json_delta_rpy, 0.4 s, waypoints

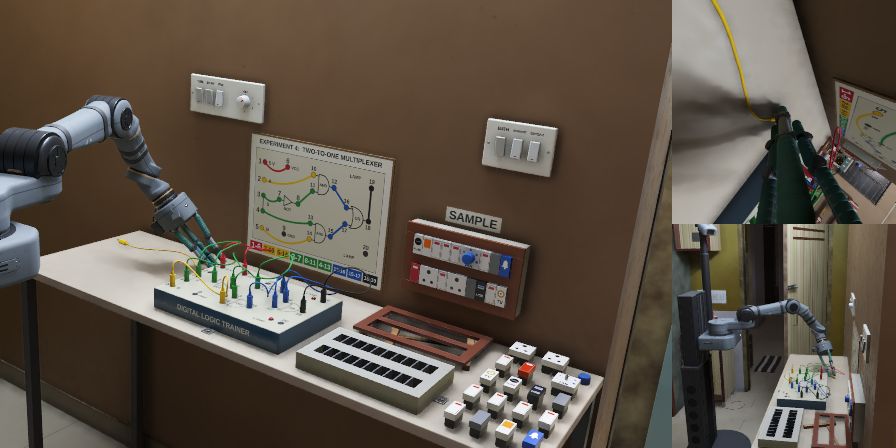R 740 -9 26, 30 -57 -77, 95 7 32, 25. Base. Camera -688 -1132 682, 84 46 -28, 49 -87 7

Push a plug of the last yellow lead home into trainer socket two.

{"arm": {"position": {"x": -0.3, "y": 0.2, "z": -4.7}, "rotation": {"roll": -0.2, "pitch": -0.4, "yaw": 0.1}, "grip": 0.17}, "base": {"forward": 0.0, "left": -0.1, "turn_left": 0.0}}
